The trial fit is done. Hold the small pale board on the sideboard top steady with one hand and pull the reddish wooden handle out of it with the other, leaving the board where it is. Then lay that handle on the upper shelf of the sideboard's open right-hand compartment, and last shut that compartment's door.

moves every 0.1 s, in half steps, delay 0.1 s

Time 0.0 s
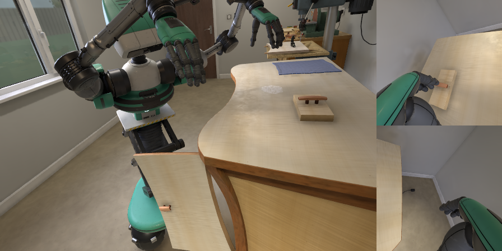C527 R497531380501600500547500411096t515488623i521606624m504606625r487607622l472604602e412527413 L571534471500600501454499589096t515512623i521394624m504394625r487393622l472396602e551536559

hold
Lm500502500
Li498500500m500519499r500511501l500502501
Li496500500m500544485r500542494l502524507
Li495500500m502556462r502564467l506554496
Lm502543456r503553448l507562468
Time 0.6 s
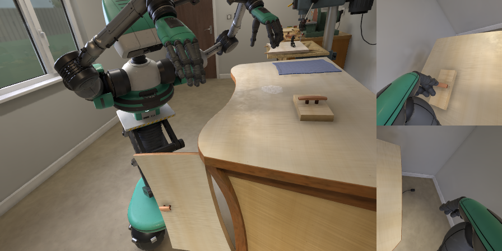C527 R497531380501600500547500411096t515488623i521606624m504606625r487607622l472604602e412527413 L571534471500600501454499589081t515512623i518394624m504437611r488435615l474421609e551536559

Li498500500m502519467r502525453l504540454
Lr501504475l502513464
Lm500501493
Lm500500496r500500498
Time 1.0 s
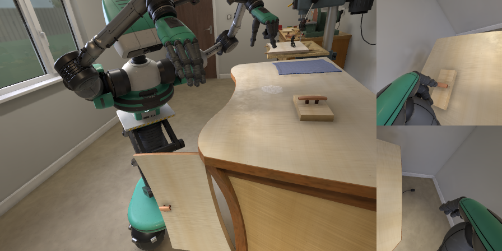C527 R497531380501600500547500411096t515488623i521606624m504606625r487607622l472604602e412527413 L571534471500600501454499589072t515512623i516395624m506456577r490460568l478461564e551536559

Rt507504501i500503499m500501500 Lr500500498l501500498
Rt537527501i501509496m500509499r500504499
Rt558557487i503525486m500522495r499513495l497504497 Ll500500498
Rt552583467i505531479m500539482r497528485l494509493 Ll500500498
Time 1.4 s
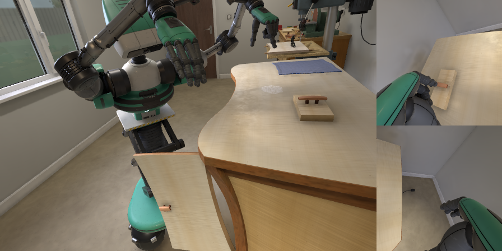C527 R497531380501600500547500411090t550510624i522614621m504616624r487611620l471605602e412527413 L571534471500600501454499589072t515512623i516395624m506456575r490460566l479461562e551536559

Rt513589453i505531475m500536479r495531480l490516486
Rt487564463l491516485
Ri501506493m501510491r498511489l493513486 Ll500500499
Rt487511495r499505495l497506493
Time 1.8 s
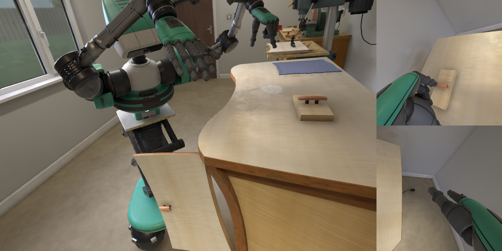C527 R497531380501600500547500411034t564599577i527643597m504652604r483642601l462619590e412527413 L571534471500600501454499589072t515512623i516395624m506456575r490460566l479461560e551536559

Rt492505498i500501499r500503497l498504495
R500508498i500500499l499502497 L500506498
R501524496t496502499e497516493 L501522496e503522495
R503542495502500500500i500501498l499502497e497532487 L503540497502500500500e506544489
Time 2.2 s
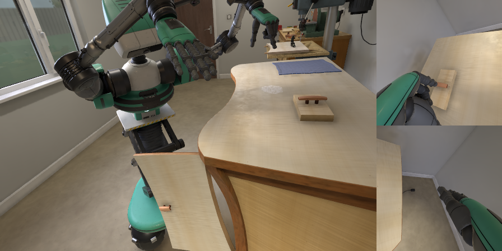C527 R497533380501600500547500412029t556603575i526642599m505653602r482645598l461621588e411528412 L571536471500600501454499589072t515512623i516395624m506456575r490460566l478461560e551538558

R503556495e498544483 L503554495e511562486
R503550497l500502497e496542483 L503550497e511564486
R500546500l500502497e498544483 L500546500e512564484
R498536502e501542484 L497538503e510558484
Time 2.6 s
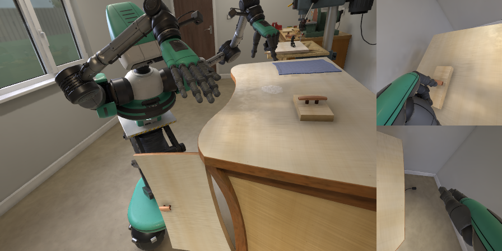C527 R497546379500600501546501411030t555604575i527643597m505653602r482645598l461621588e411538408 L572548470500600502454498589072t515512623i516395624m506456575r490460566l478461560e554553555

R497532503e501540486 L497534503e509554486
R497528505e501536488 L497530503e507550487
R497516505e504532493 L497518505e502538490
R497500505498500500500 L496502507498500500500e497514497
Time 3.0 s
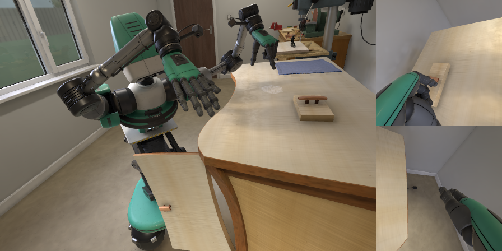C527 R497552380500600501546501411030t555604575i527643597m505653602r482645598l461621588e411547405 L572554470500600501454499589072t515512623i516395624m506456575r490460566l478461560e555564552

R497490505 Le498502502
hold
hold
hold
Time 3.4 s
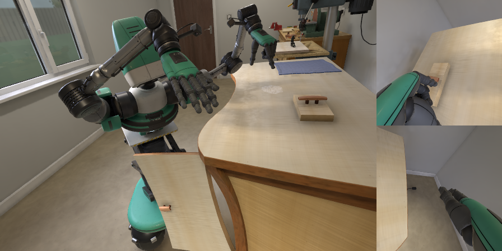C527 R496551381501600500547499411030t555604575i527643597m505653602r482645598l461621588e411546406 L571553471500600500454500589072t515512623i516395624m506456575r490460566l478461560e555564552

R523514517498492498500 L511508486501508494500t500497501i500503501
R543522538497482493500 L522510476503516488500t500491501i499508501
R554526551495476493500 L526510473501518486500t500489501i499511501
R558528552493476492500 L524510473501518486500t500489500i500512500
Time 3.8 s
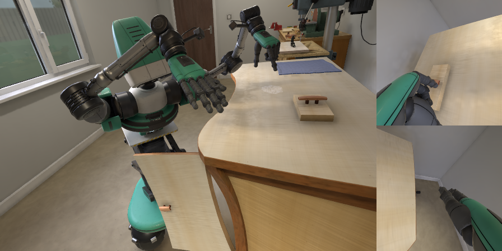C527 R504555387504600498556496417030t555604575i527643597m505653602r482645598l461621588e413549405 L575555467507600501462501593060t515504624i515403625m506456575r490460566l478461560e555563552

R560530552494476490500 L524510475501518486500t500489500i500513500
R558530552494474490500 L524510475499518485500t500487500i500513500
R559530550494474490500 L524510473499518485500t500486500i500514500
R561532550496476491500 L524510473499518485500t500488500i500513500
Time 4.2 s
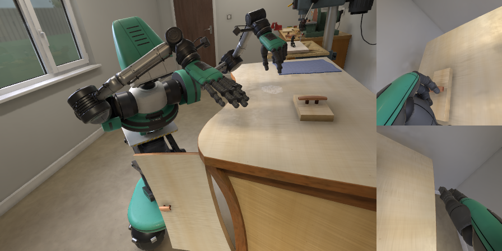C527 R518561398511599494570488430030t555604575i527643597m505653602r483645598l461621588e418552405 L581557461518598500476504597037t515490624i515419625m506456575r490460566l478461560e555561550

R559534548496476491500 L524512473501518486500t500489500i500512500
R560534546494474490500 L526512473501518486500t500491500i500504500
R560534546494474489500 L524510473499518485500t500492500i500504500
R560536546496476489500 L524510473499518485500t500496499i501508499m500500499r500500499
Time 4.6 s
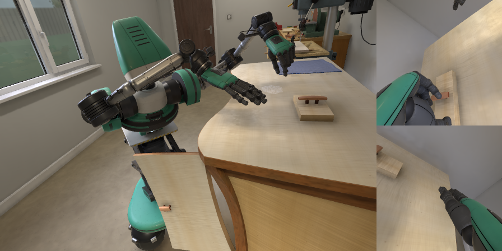C527 R531569409519598493581480445030t555604575i527643597m505653602r483645598l461621588e424557405 L587560455528596498490505599021t515478624i515428625m506456575r490460566l478461560e555559548

R560536544496476491500 L526512475501518486500t500501500i500502500r500499500
R561538542494476490500 L526512475501518486500t500498500i500502500
R561540542494476490500 L524512473499518485500t501486497i501511497m500500498r500499498l501499498
R561540542494476490500 L524510473499518485500t500499500i499499500m500500501r500500501l501500500
